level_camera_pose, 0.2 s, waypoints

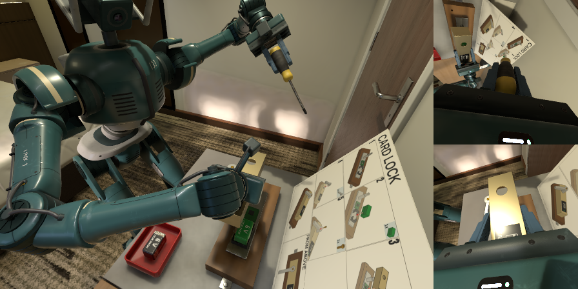R 72 381 379, 32 58 75, 92 1 -40, 58. L 177 172 597, 35 58 -73, 80 -59 -9, 29. Base. Camera 524, 1 59 80, 100 -1 0
R518595345532558575592501460058 L544543399535558427580441491029 B500500500

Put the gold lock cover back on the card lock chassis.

R522597338533558574591500459048 L544543399535558426580441491000
